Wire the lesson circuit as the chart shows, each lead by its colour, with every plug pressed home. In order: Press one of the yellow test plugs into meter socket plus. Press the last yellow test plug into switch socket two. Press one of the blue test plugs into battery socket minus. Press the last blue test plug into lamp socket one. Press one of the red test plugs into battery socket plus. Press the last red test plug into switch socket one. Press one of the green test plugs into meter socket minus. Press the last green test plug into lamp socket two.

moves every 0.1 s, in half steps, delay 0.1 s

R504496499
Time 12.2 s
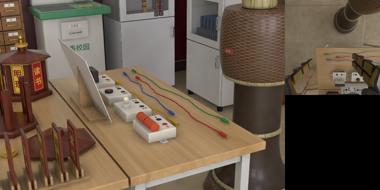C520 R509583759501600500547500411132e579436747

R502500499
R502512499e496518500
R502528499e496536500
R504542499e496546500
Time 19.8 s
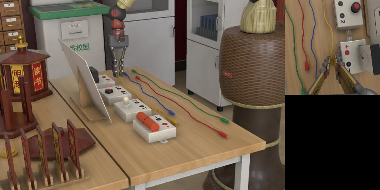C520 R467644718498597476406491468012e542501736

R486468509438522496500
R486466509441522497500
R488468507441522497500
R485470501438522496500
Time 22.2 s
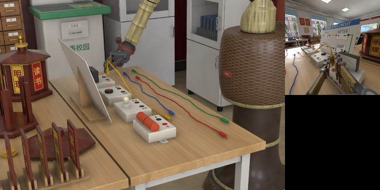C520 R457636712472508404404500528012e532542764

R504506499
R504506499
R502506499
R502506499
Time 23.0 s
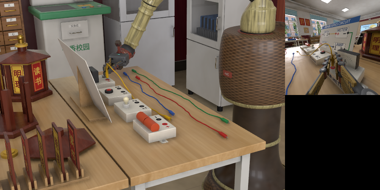C520 R456639712471508404404500529012e532545764

hold
R504502499
R502508499
R502510499
R504510499
R504514499
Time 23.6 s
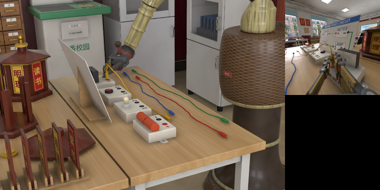C520 R456640712472508404404500528012e531547764

R503518497
R503520497504502499500
R503520497
hold
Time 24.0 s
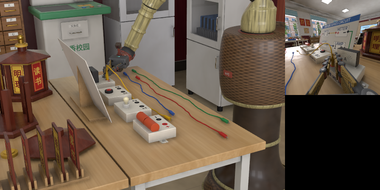C520 R456641712471507404404499529012e531549764

hold
hold
hold
R502506499502500499510
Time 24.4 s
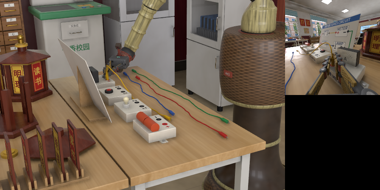C520 R456642712472507404404499528012e531550764

R502498499500500500500
R502496499
hold
hold
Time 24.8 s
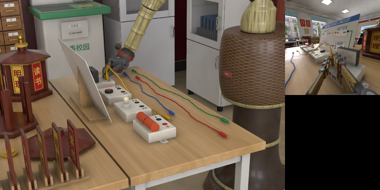C520 R455642712472506404404500528018e531550764

R509492501
R510488515
R513482534503500501500
R522472558508494505500
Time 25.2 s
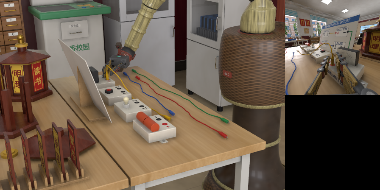C520 R457641714471507404404499529022e532548765

R534460573515486511500
R550438558525476520500
R562420534534466528500
R567410517537456535500
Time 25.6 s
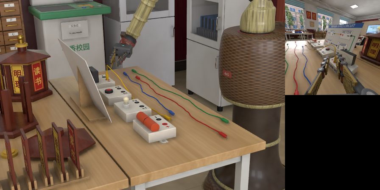C520 R465631727482517403402485516022e536537772

R569410512534452538500
R568412510530450540500
R569416502526448539500
R564442467520444542500
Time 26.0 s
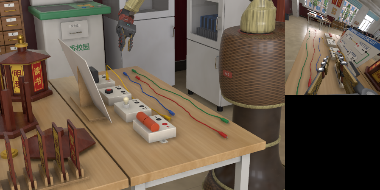C520 R479613729505539408412459478022e543512770

R558470427516444541500
R550492402511442541500
R544500397509442540500
R545504399508442538500
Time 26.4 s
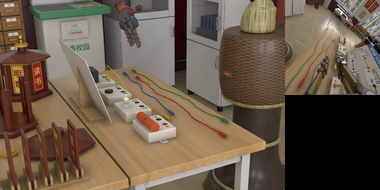C520 R491608714526554420445440442022e548499757

R546502401506444538500
R543500400507444540500
R543500400507444540500
R543502400506444538500
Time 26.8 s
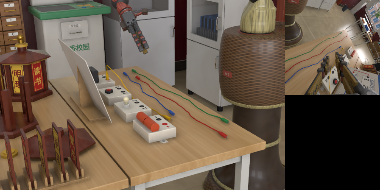C520 R499609692539568438493435425022e550493739

R543504400506446538500
R541502401507446540500
R541500401505446541500
R541502401506446538500
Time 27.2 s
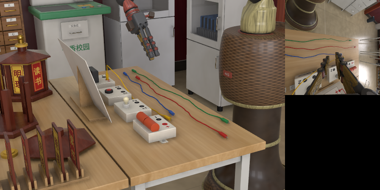C520 R508611670539582458542444429022e558487722

R540502401506444538500
R540500401503444537500
R540502401502442533500
R536508403501440530500
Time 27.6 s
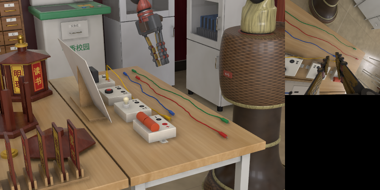C520 R517612648528593476581464454022e569482706

R529520403497440527500
R514540413497438525500
R501560423498436522500
R492572428497436520500
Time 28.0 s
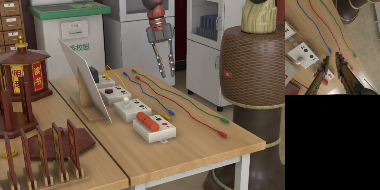C520 R521619628518598487598482498022e574486692

R490574433497438520500
R492572452497442520500
R496568472498448518500
R498558490498462511500
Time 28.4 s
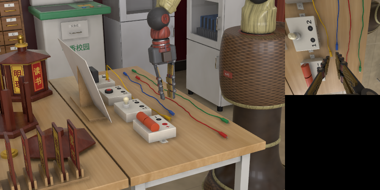C520 R519636614509599493590495543022e572499678

R498548501498476507500
R498534505
R501522504499498503500
R501508502
